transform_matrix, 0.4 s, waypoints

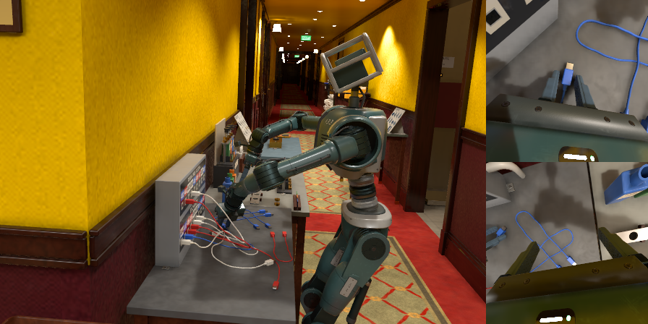R 458 -266 158, 34 0 -94, 1 -100 1, 110. L 508 -18 16, 31 -48 -82, -84 -54 0, 29. Base. Camera 287 1739 645, 8 -98 -20, -99 -9 4
right matrix: 0.942 0.009 0.336 0.458 0.011 -1.000 -0.003 -0.266 0.336 0.007 -0.942 0.158; gripper: 0.110
left matrix: 0.442 -0.842 0.309 0.508 -0.691 -0.540 -0.481 -0.018 0.572 -0.001 -0.820 0.016; gripper: 0.029
base: 0.000 0.000 0.000

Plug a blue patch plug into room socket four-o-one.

left matrix: 0.448 -0.837 0.313 0.509 -0.687 -0.547 -0.478 -0.018 0.572 -0.001 -0.821 0.017; gripper: 0.000
base: 0.000 0.000 -0.001
